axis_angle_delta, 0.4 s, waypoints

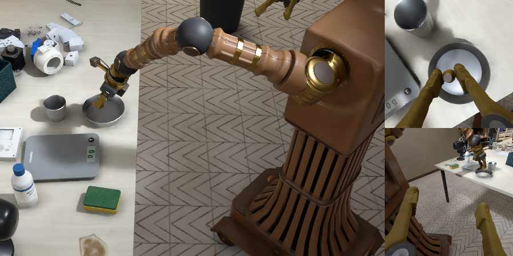R 379 -83 235, -12 97 -21, 93 4 -36, 100. L 589 494 76, 42 19 -89, 42 -91 0, 20. Camera -386 1235 1289, 42 -52 -74, -73 -68 6

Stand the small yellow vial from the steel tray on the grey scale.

right position: 0.0 0.1 0.0; rotation: -0.57 -0.61 -0.55 0.1
left position: -3.9 16.5 1.6; rotation: 0.01 0.01 1.00 14.0; gripper: 1.3
